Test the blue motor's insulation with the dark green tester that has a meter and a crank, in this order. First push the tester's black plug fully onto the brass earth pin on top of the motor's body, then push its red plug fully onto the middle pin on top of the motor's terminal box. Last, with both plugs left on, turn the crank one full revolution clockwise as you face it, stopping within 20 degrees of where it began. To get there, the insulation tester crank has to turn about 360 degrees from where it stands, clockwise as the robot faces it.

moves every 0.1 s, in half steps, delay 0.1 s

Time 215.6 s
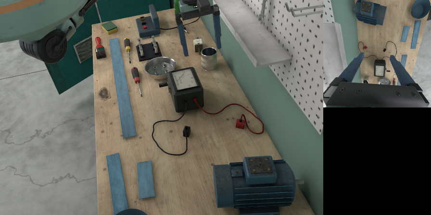C544 R509626436509599493401508488080e450584489

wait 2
R500506500502504500500
R498512500504512501500
R498520500509520502500
R498528502511526502500
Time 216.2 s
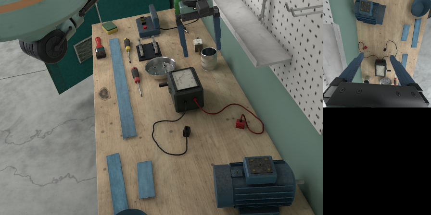C544 R509628436508600495400507495080e451585488

R498536502513532503500e509506494
R496542503515540505500e512508491
R495546503518548507500e516510488
R493552504520556508500e516512488
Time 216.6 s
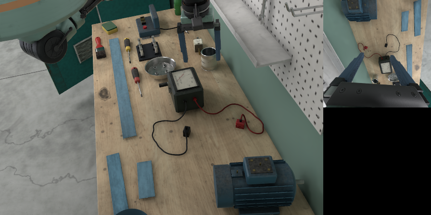C544 R508637436505600504403504523080e454587486

R491556504521560512500e519516486
R489558506521566514500e521516483
R487560507524572517500e519514484
R485562507524576519500e521516481
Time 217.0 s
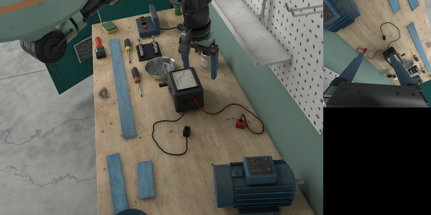C544 R506649437501598519425488565080e458590483

R483562508523578524500e522520479
R483560508524580528500e520518479
R481560508525584530500
R480556510525584533500
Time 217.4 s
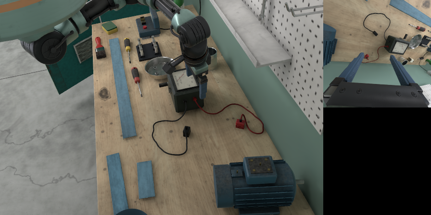C544 R502663439500593538480463591080e463595478

R480552510524582536500
R479550508524582538500
R479546508525580540500
R481542508525576540500
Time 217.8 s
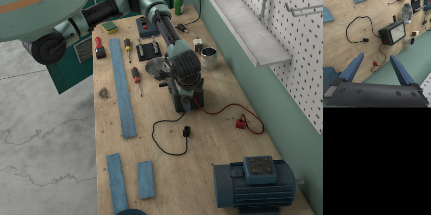C544 R497675441505584554547451573080e467599473

R483538508523572540500e514522479
R483534506523568540500e512524481
R483532506522564538500e512516479
R485528505522558536500e510512481
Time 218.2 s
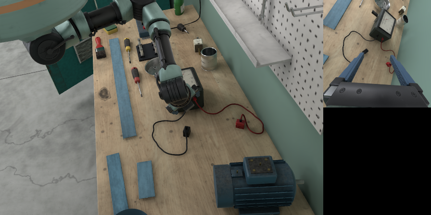C544 R493683443513576564589463526080e470603468

R487524505521552534500e509512484
R487520505519544531500e507516484
R488516502516538525500e506510489
R493512504513532522500e506508489
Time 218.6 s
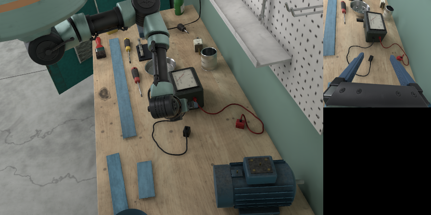C544 R490688444520569569598486486080e471606464

R495510503512526518500e506504491
R494508501509518512500e502508491
R498504500504510507500
R498502500501504504500
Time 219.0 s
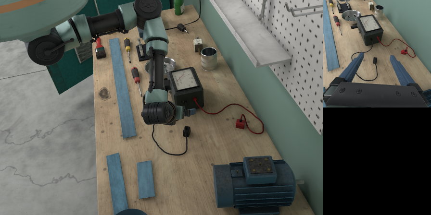C544 R489690444524567571595499468080e472607463

hold
hold
R500522498
R499546496
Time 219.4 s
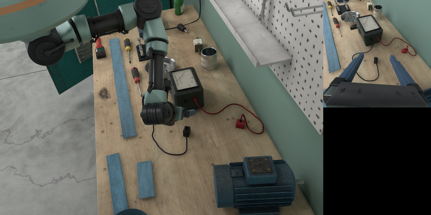C544 R489691444524567570594500467080e472608462

R498566492
R498578488
R498578492
R499570496500500500460e499544476
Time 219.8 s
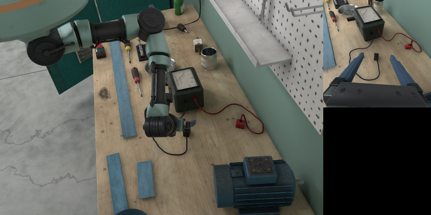C544 R489706443524566571595500468080e473620458

R500558502500500500460e498534480
R502546508500500498460e496526491
R504530509
R504516507
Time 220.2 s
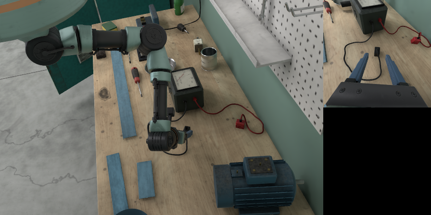C544 R489718444524566571595500468037e472626455

R501508504
R500504502
hold
hold
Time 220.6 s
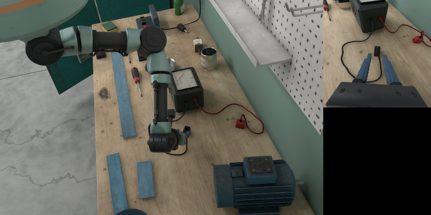C544 R489720445524566571595500468033e472627455

R500500500
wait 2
R504514511
R507528523
R508532529500500502500
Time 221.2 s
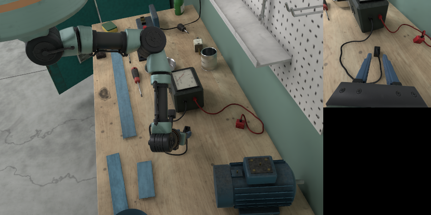C544 R490723447524566571595500468033e471628456

R510530529e488518519
R510524529e483522526
R507516525e486514523
R506510519e490508519
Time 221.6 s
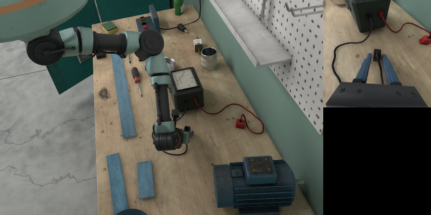C544 R492728453524566571595500468033e468632460

R505506513e489510517
R504502507e494504509
hold
R500500500
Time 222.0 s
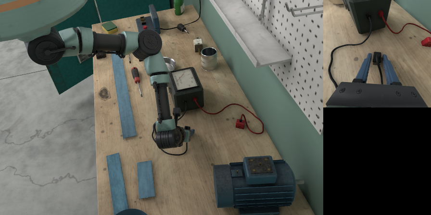C544 R493729455524566571595500468033e467633462

R500500500500500500467
R500500500
hold
hold
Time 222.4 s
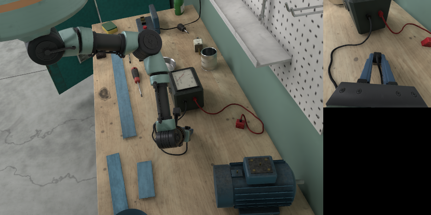C544 R493729455524566571595500468021e467633462

hold
hold
R500480498500502500500
R501460496500506500500
R507444484500516500500
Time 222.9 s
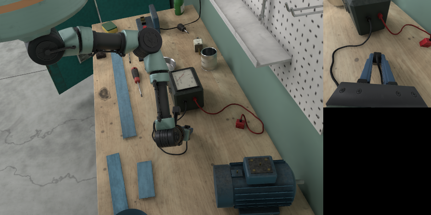C544 R493725455526566570594500466021e468630464

R514434468500526500500
R519432455500532500500
R523436444500534500500
R526442437502536500500e519452476
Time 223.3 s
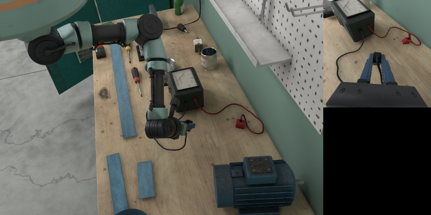C544 R497710445541567562584500445021e471619464

R527446433500536500500e517454474
R526452429500536500500e515458472
R526458429500534500500
R525460425500534500500
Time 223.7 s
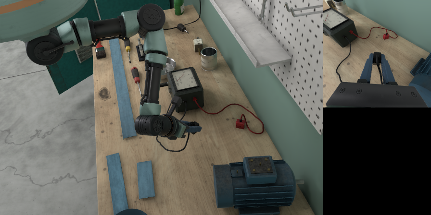C544 R502699430556566549565500424021e474610457

R527464423500536500500
R527468423500536498500
R527470423500536498500
R526472421500536500500e505470474
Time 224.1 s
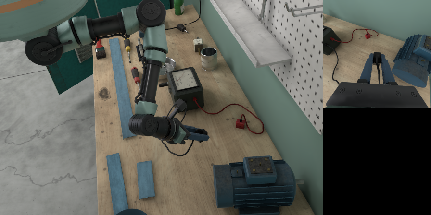C544 R508692413568566532542500409021e476604451

R526476419500536500500e504470473
R524480421500534500500e503474477
R522484428500532500500
R519488437498528500500
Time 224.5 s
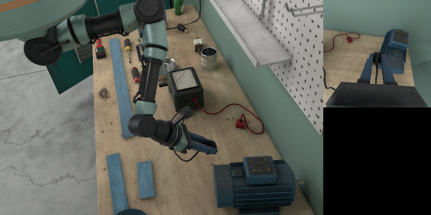C544 R513687395574566513517501402021e476599446

R517492443498524500500
R515494454500518500500
R511496463500514500500
R507498474500512500500
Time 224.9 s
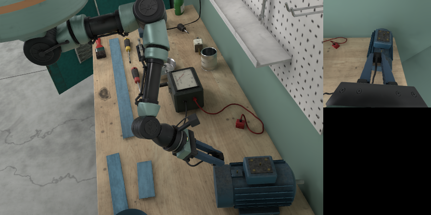C544 R516686385575566502502500400021e477598443

R505500485500508500500
R503500493
hold
R500500500
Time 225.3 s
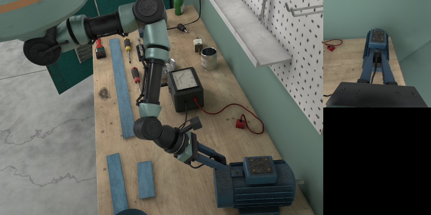C544 R517686382575566499499500400021e477598443

R500500500
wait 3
R518502500
R537506500
R545510501e501504494
R543512501
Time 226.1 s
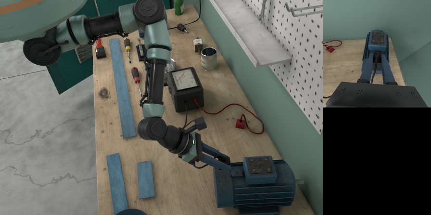C544 R522687383575566500499500400021e477598442

R533514499
R522518499
R512518499
R504514499
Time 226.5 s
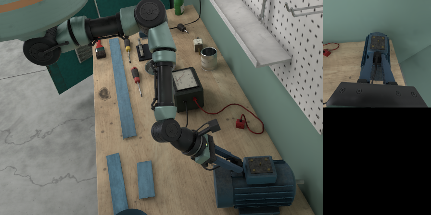C544 R529690383575566499499500400021e477601442

R500512500
R500512500
R500512500
R500512500
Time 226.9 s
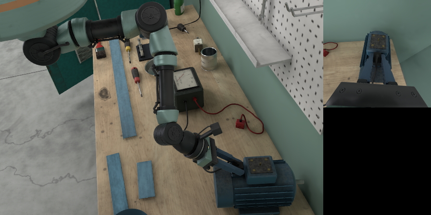C544 R529693382575566499499500400021e477603441

hold
R500510500
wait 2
R500514500
R502518500e501520506
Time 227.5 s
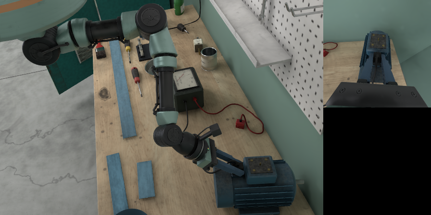C544 R529693382575566499499500400021e477604441

R504522499e499530506
R504526499e499526506
R506528499e499524504
R506532499e500522498
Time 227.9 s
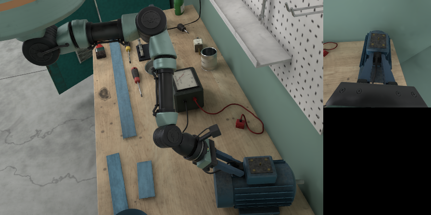C544 R529694382576565499499500400021e477607442

hold
hold
hold
hold
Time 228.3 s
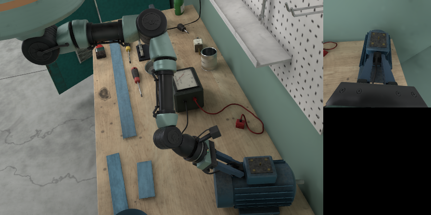C544 R529695382576565500499500400021e477608442

R506518499
R504512499
R502506500
R500500500
R500498500
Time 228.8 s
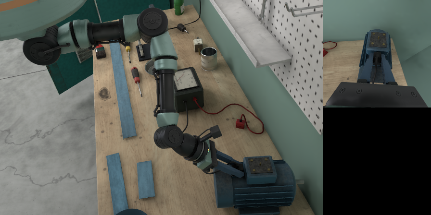C544 R529695382575566499499500400021e477607443

R500496500
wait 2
R500496500500500498511
hold
R498498500
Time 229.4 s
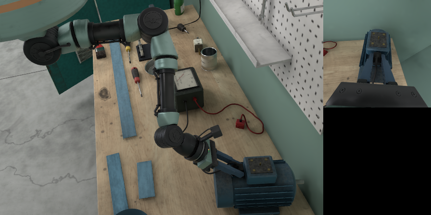C544 R530694382575566499499500400032e477607443

hold
R490494500
R476480501
R457464501
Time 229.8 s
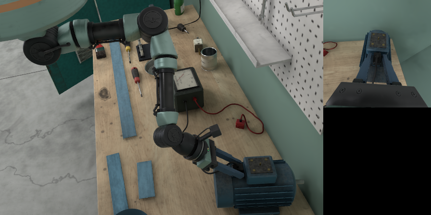C544 R528693382575566499499500400032e477605444

R441448500
R460442506
R506444519500502500500e490452522
R545458538502504498500
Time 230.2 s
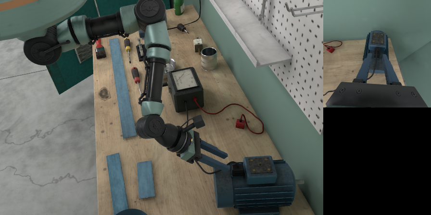C544 R519682384575566499498500400032e476596448

R564476560501506496500
R565494578499506496500
R558508590499506496500
R546520593499506496500
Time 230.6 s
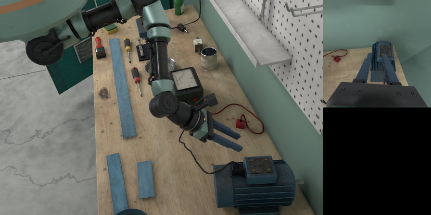C544 R533677398577564496494500400032e471592462

R538528594499506496500
R532534593499506496507e470520561
R528540594499506494500e468524560
R520546594499506494500
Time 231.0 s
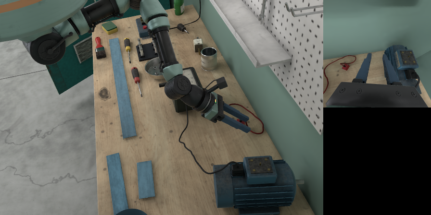C544 R541684419579561492490500401039e464596476

R513550591501506496500e458552562
R508554588499506496500e450566564
R502558587499504496500
R494562581499504496500
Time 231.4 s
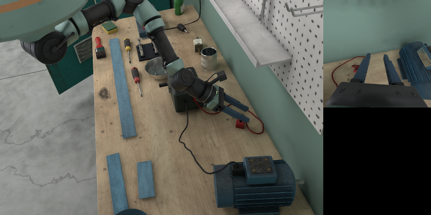C544 R544696439580558488485500401039e454609489

R487564572499506496500
R482562561
R477556548500502498500
R476550532500504498500
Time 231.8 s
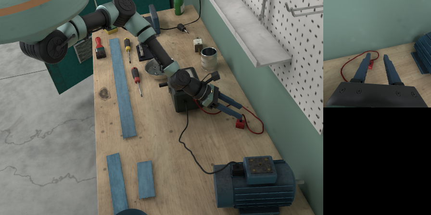C544 R541709454581557485482500402039e443624496

R478542521
R481530514500500498500
R486520509500500498500
R493512506
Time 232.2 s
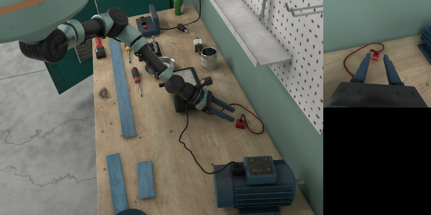C544 R536718459582555484481500402039e435632498

R496506503
hold
hold
hold
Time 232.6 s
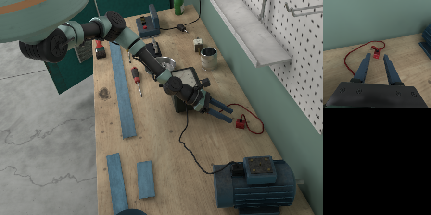C544 R535719459582555483480500402039e435633498

R511516496
R523532493
R529536494
R531532493502500500500
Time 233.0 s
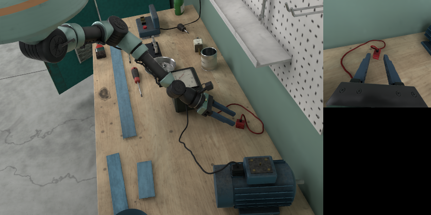C544 R540724458582555483480499402039e437639494

R529526494
R525518495500500500500
R520512496
R514506497
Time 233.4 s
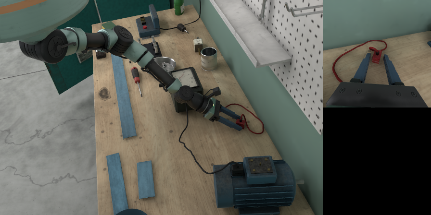C544 R545729457582555483480500402039e440644488

R508502498
hold
hold
R500500500500500500461
hold
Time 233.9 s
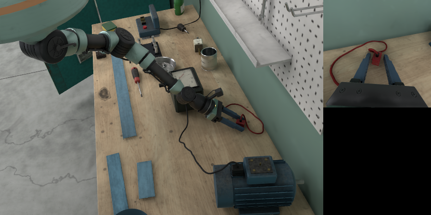C544 R546729456582555484480500402039e441644487

hold
hold
hold
hold
R500480500
